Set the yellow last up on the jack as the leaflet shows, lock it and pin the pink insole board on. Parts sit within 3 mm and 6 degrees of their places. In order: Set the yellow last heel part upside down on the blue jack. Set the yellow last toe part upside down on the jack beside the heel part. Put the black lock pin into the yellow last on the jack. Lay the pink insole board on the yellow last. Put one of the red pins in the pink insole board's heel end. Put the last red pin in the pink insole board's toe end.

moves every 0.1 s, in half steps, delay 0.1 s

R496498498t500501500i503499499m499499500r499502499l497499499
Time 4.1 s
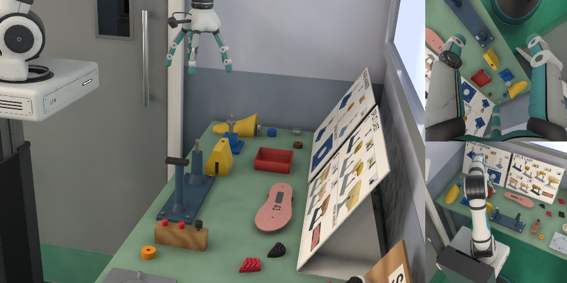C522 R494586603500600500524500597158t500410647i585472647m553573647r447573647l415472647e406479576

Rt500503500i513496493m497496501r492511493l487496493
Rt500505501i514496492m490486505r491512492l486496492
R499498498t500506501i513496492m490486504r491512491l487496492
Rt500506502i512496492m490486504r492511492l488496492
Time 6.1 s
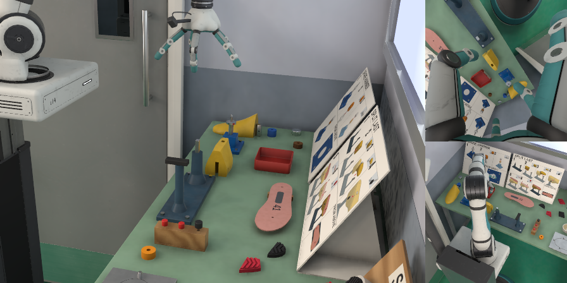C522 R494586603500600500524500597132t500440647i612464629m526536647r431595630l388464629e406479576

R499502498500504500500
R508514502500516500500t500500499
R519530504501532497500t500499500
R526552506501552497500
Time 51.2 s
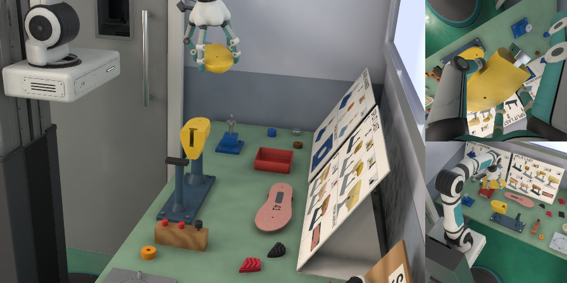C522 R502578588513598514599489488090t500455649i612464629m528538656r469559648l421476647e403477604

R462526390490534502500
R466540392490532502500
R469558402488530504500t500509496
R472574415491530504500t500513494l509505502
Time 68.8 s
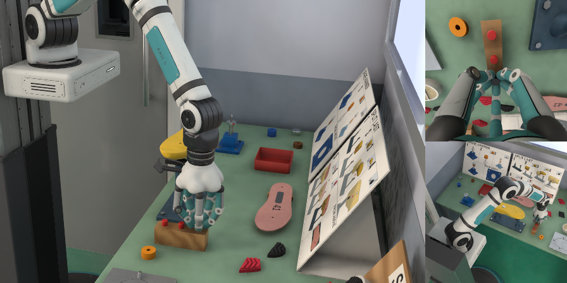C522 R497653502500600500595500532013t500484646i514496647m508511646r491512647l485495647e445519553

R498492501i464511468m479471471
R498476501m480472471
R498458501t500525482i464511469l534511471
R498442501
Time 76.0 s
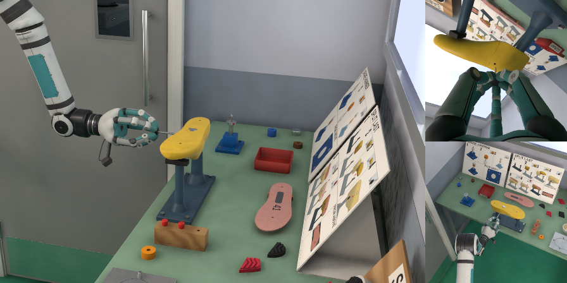C522 R464628574597500477521457588010t500486645i511496646m507510645r492511646l486496646e365534581

hold
R498498497
R498496494
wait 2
R496498498i466510471m481475475l537510467
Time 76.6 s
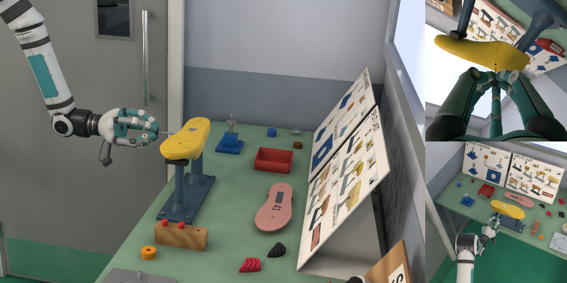C522 R464628574597500476521457588010t500486645i511496646m507510645r492511646l486496646e365534580

hold
R499498498
R504498495
R508498494499500498500
R508500494
R507500495
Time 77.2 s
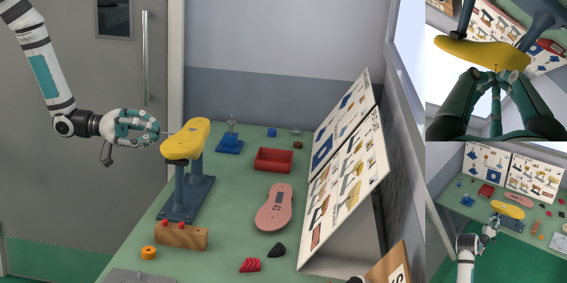C522 R465628573597499476521458588010t500486645i511496646m507510645r492511646l486496646e365535580

R508498494
R508496494t499526481m482475476r517467469
R509498496
R509498496
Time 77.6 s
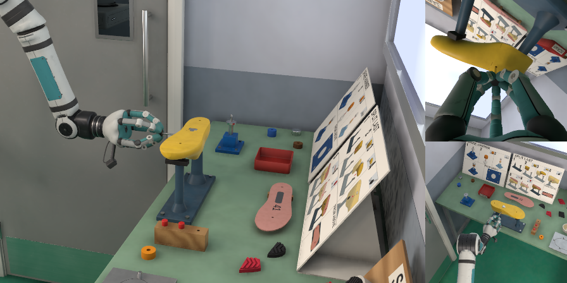C522 R468628572597499476521458588010t500486645i511496646m507510645r492511646l486496646e366536579

R509496496t499525482l537510466
R508496497
R507498495
R508498494
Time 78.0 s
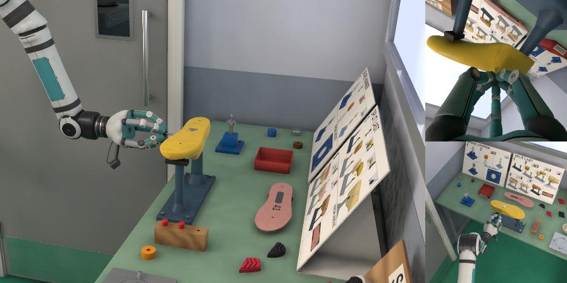C522 R470628572597499476521458588010t500486645i511496646m507510645r492511646l486496646e366536579

R509498496
R509498496t499526481i466510472m482476477r517467470
R509496496497500499500
R507496495
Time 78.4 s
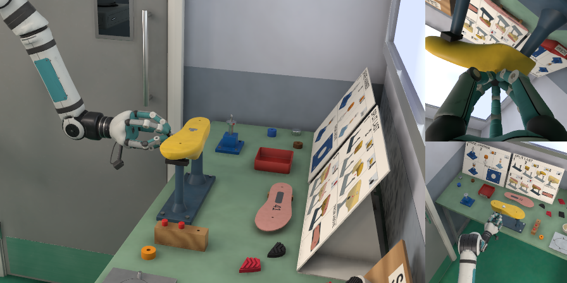C522 R473628571597499477521458588010t500486645i511496646m507510645r492511646l486496646e366538578

R507496495500500500500t499525482l538510466
R509496496
R511498495
R509498496
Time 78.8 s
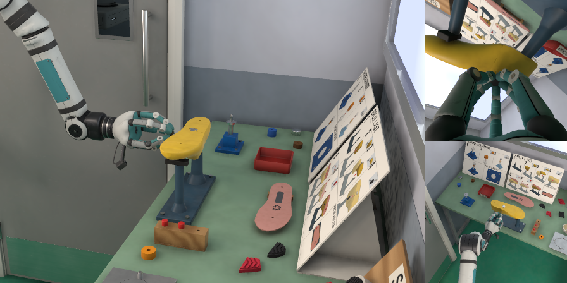C522 R474628571597499477521459589010t500486645i511496646m507510645r492511646l486495646e367538578

R508496494t499526481i467509472
R507496495
R509498496
R509498496t499525482m483476478
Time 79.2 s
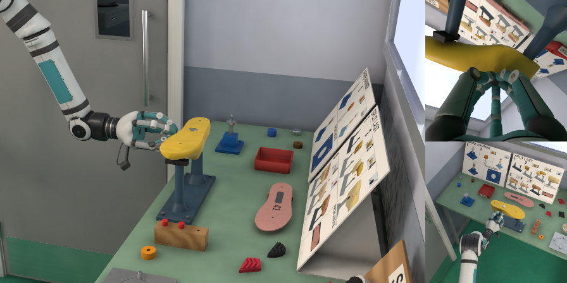C522 R477628570597499477521459589010t500486645i511496646m507510645r492511646l486495646e367540577

R509496496
R505496497
hold
R499496498t499526481m483477478l538510465
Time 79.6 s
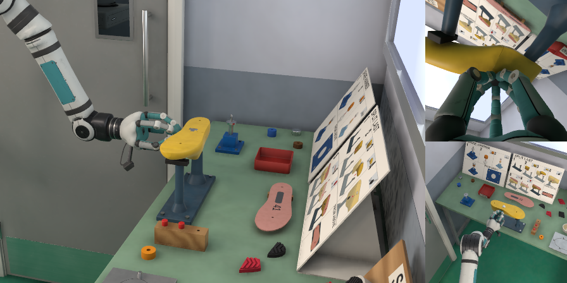C522 R479628570597499477521458589010t500486645i511496646m507510645r492511646l486495646e368540576

hold
Rt499525482i467509473r517466470
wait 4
Rt499516490i478506485m489485488r512479484l526507481
Rt500503499i496501498m498497499r502496498l505501498
Rt500499500i501500500m500501500r499500500l499500500
Rr499500500
